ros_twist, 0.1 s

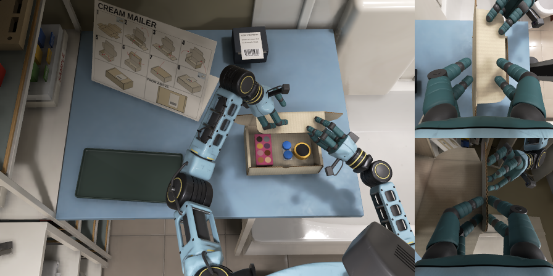R 547 -64 1063, 61 77 18, -28 -1 96, 3, tips 18 -7 130, 19 12 132, -19 9 130, -19 -9 131. L 572 45 1092, 1 -57 -82, -100 -1 0, 41, tips 19 29 131, 19 -29 131, -19 -29 131, -19 29 131. Base. Camera 12 248 2159, 41 0 -91, -1 -100 0

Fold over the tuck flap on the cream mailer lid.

right_twist: {linear: {x: 0.000, y: 0.000, z: 0.000}, angular: {x: 0.00, y: 0.00, z: 0.00}}
right_gripper: {position: 0.025}
right_thumb: {thumb_x: 0.000, thumb_y: -0.018, thumb_z: 0.009}
right_index: {index_x: 0.000, index_y: 0.037, index_z: 0.001}
right_middle: {middle_x: 0.000, middle_y: 0.060, middle_z: 0.001}
right_ring: {ring_x: 0.000, ring_y: -0.027, ring_z: 0.000}
left_twist: {linear: {x: 0.000, y: 0.000, z: 0.000}, angular: {x: 0.00, y: 0.00, z: 0.00}}
left_gripper: {position: 0.042}
left_thumb: {thumb_x: 0.000, thumb_y: 0.000, thumb_z: 0.000}
left_index: {index_x: 0.000, index_y: 0.000, index_z: 0.000}
left_middle: {middle_x: 0.000, middle_y: 0.000, middle_z: 0.000}
left_ring: {ring_x: 0.000, ring_y: 0.000, ring_z: 0.000}
cmd_vel: {linear: {x: 0.000, y: 0.000}, angular: {z: 0.00}}
